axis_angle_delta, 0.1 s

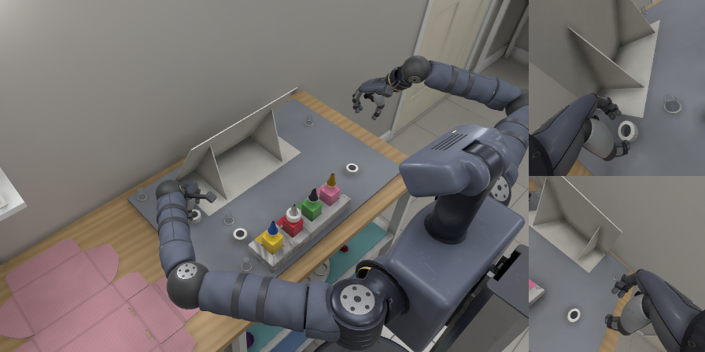R 490 -351 1112, 0 0 -100, 100 10 0, 40, tips 14 19 124, 24 74 125, 6 74 125, -10 40 66, -21 39 59. L 678 199 918, 0 0 -100, -68 73 0, 49, tips 15 -16 124, 24 -80 126, 6 -80 126, -10 -41 66, -22 -39 59. Base. Camera -85 600 1985, 50 -45 -74, -67 -74 1

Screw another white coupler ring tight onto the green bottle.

right position: 0.0 0.0 0.0; gripper: 3.9; thumb: 0.0 0.0 0.0; index: 0.0 0.0 0.0; middle: 0.0 0.0 0.0; ring: 0.0 0.0 0.0; little: 0.0 0.0 0.0
left position: 0.0 0.0 -2.1; thumb: 0.0 0.2 0.0; index: 0.0 0.2 0.0; middle: 0.0 0.1 -0.1; ring: 0.0 0.1 0.0; little: 0.0 0.0 0.0
